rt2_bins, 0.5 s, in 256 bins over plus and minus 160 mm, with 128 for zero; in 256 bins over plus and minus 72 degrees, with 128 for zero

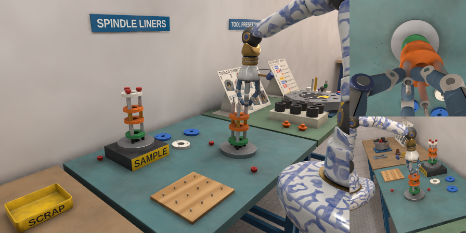R 474 -132 1029, 3 1 -100, 52 85 3, 9, tips 0 -12 146, 11 6 147, -12 7 146. Base. Camera -78 755 1289, 71 -64 -29, -68 -73 -4

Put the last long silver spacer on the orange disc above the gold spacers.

0 128 128 127 128 128 128 221 128 120 130 136 133 130 120 133 130 128 128 128
